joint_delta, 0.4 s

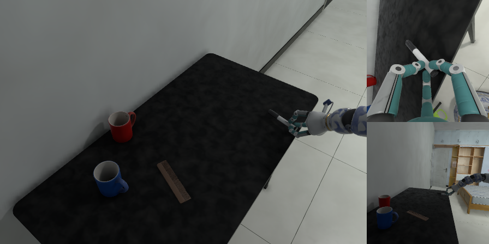R joints 0 -6 30 32 42 -17 -161, 615 -180 42, 67 23 -71, -67 -23 -71, 12, tips 0 -15 146, 12 4 144, -13 4 143. Torso joints 645. Camera 49 470 833, 65 -23 -72, -32 -95 1

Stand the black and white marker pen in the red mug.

R518533472527529441577488t500500500i487499494m512499494
